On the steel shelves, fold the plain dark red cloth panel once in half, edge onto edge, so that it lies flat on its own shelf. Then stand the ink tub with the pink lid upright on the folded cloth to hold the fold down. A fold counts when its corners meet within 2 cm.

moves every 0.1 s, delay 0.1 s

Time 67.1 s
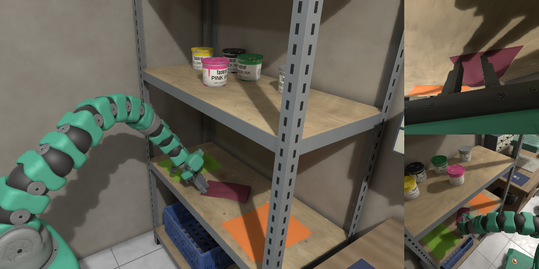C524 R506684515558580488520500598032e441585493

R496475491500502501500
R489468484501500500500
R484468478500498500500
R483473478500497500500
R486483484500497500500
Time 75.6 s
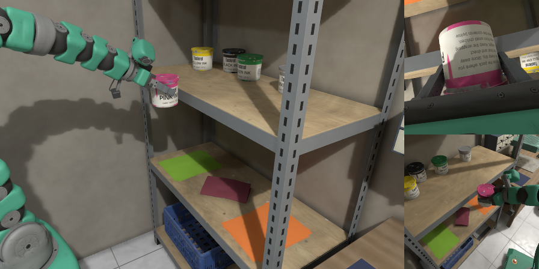C524 R473571488571555544448500585089e390511416

R504552495499507501500
R507551498499505501500
R511550501
R515549504499499501500
R519546508499496500500
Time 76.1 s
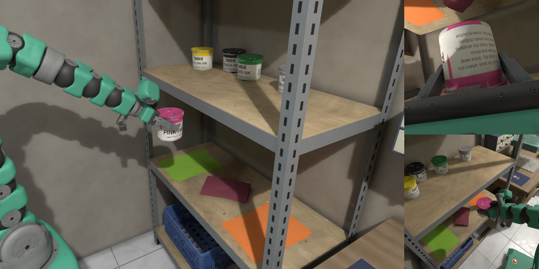C524 R477598487573556538454500589089e384524436

R522545510499494500500e515544542
R524543511500493501500e520547539
R525543512500492501500e525549535
R526541514500491500500e531547529
R528540515500491500500e541537521
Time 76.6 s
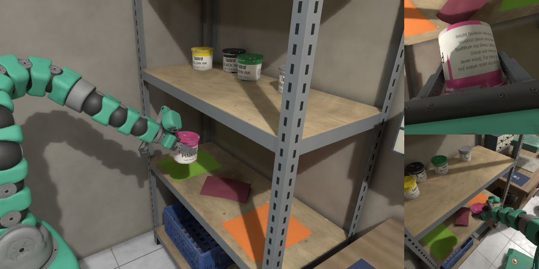C524 R490624494567558547443500582089e393549459

R531537515500492500500e550527514
R534533517501492499500e553525509
R536531519501491499500e557522504
R539528517501491498500e558522499
R541524519502492498500
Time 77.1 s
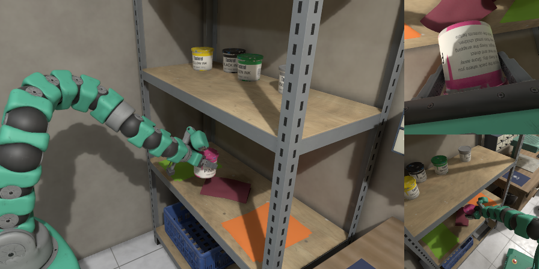C524 R508645504559558557430500572089e421565466

R541521519502492498500
R534515515502493498500
R525510509502496499500
R514502505501498499500
R506499500
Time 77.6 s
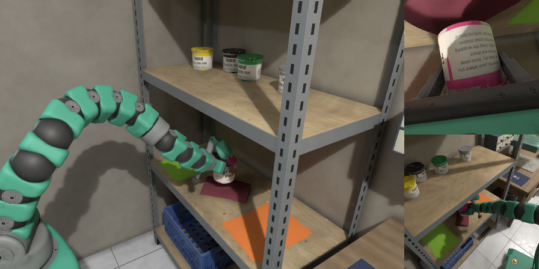C524 R526656513552555565422500563089e449576462

hold
hold
hold
hold
R501507505
R502518510
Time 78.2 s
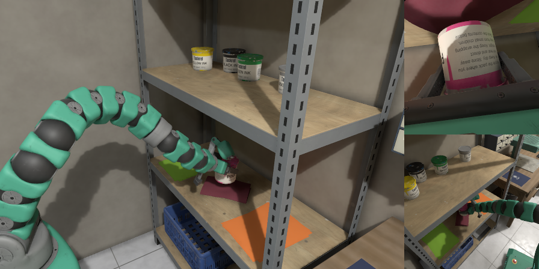C524 R527657514553555565422500563089e451577462

R502524510e514519504
R501524506
R500525502
R500519500
R500512500e508509500
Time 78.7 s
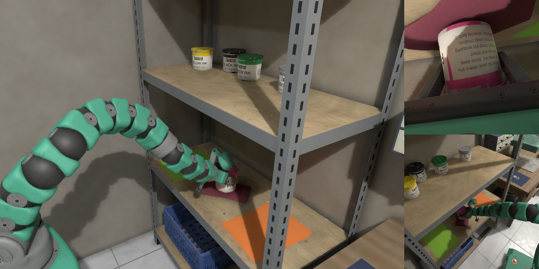C524 R528672517553555565422500563089e456588463

R499506500e508504501
R499502499e503503500
R499500499e501503500
Re503500501
R500499500
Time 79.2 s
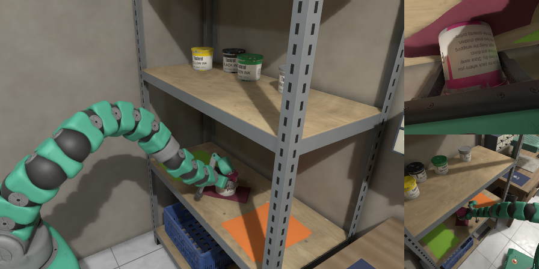C524 R528674517553554565422499563089e458590463

hold
hold
R500498499500500500500
hold
R500498500
hold
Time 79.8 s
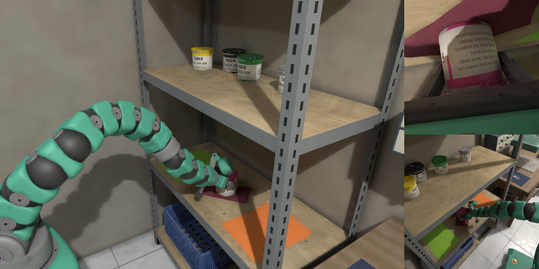C524 R528674517553554565422499563089e458589463

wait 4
R500498499500500500521
hold
hold
hold
R499499500
hold
